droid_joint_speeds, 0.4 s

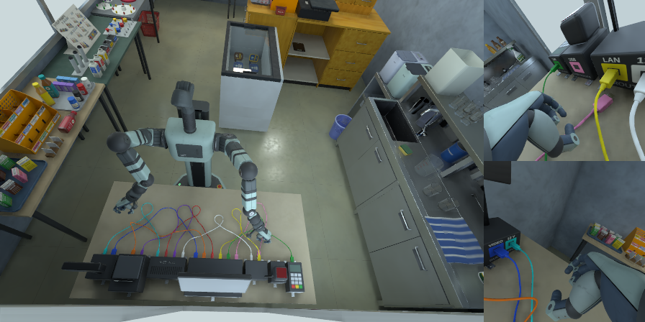R joints 141 12 21 128 61 5 98, 459 -311 131, 42 1 -91, 0 -100 -1, 21, tips 14 16 90, 14 64 91, 5 36 63, -8 33 56. L joints 121 20 -6 92 25 7 52, 554 456 28, 25 -7 -97, -29 -96 0, 7, tips 14 -24 90, 15 -53 91, 5 -36 62, -8 -33 55. Torso joints 691. Base. Camera 870 181 1336, -55 10 -83, -1 99 12

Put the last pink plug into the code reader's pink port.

[0.00, 0.00, 0.00, 0.00, 0.00, 0.00, 0.00, 0.73, 0.000, 0.000, 0.000, 0.000, 0.000, 0.000, 0.000, 0.000, 0.000, 0.000, 0.000, 0.000, -0.24, -0.01, 0.05, -0.19, -0.01, 0.00, 0.03, 0.90, 0.000, 0.000, 0.000, 0.001, -0.003, 0.001, 0.000, 0.000, 0.000, 0.000, 0.000, 0.000, 0.000, 0.000, 0.000, 0.000]
